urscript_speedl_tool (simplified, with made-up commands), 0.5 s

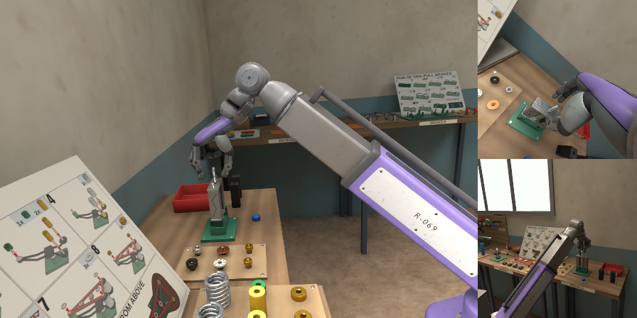R -81 210 675, 0 100 0, -100 0 6, 38, tips 15 21 122, 24 74 123, 7 74 123, -9 31 78, -18 32 70. Base. Camera 1181, -2 26 97, 100 9 0

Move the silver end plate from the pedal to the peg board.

speedl(in_tool([-0.001, 0.001, 0.039, 0.00, 0.00, 0.00]), a=5)
rq_move(151)
set_thumb([0.000, 0.000, 0.000])
set_index([0.000, 0.000, 0.000])
set_middle([0.000, 0.000, 0.000])
set_ring([0.000, 0.000, 0.000])
set_little([0.000, 0.000, 0.000])
set_base([0.000, 0.000, 0.000])
